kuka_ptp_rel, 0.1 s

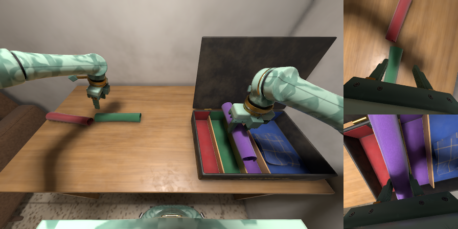R joints 74 58 -63 126 127 -127 -68, 405 -252 153, 0 0 -100, -5 -100 0, 41. L joints 112 35 -125 71 119 -94 -28, 599 367 121, 1 35 -94, 100 -1 0, 66. Torso joints 279. Base. Head 0 50. Camera 167 0 530, 64 0 -77, 0 -100 0

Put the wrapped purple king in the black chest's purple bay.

R: PTP_REL {A1 -1.56, A2 1.98, A3 1.34, A4 -0.22, A5 -0.76, A6 0.98, A7 -3.23}
R: GRIP(38.5)
